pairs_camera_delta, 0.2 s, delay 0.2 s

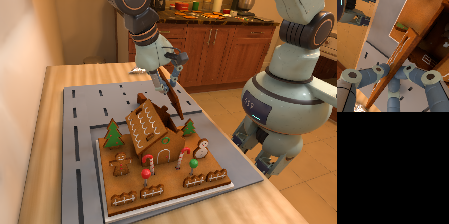R -3 -72 570, 29 60 75, -89 45 -1, 5, tips 0 -13 146, 7 6 143, -7 6 144. Base. Camera 447, 10 -83 -55

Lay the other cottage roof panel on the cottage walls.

position x=+29 y=+41 z=-47 rotation rx=-3.3 ry=+2.2 rz=-1.1 grip=-5 thumb thumb_x=+0 thumb_y=+10 thumb_z=-5 index index_x=-4 index_y=-5 index_z=-3 middle middle_x=+5 middle_y=-5 middle_z=-4 | base forward=+0 left=+0 turn_left=+0.0
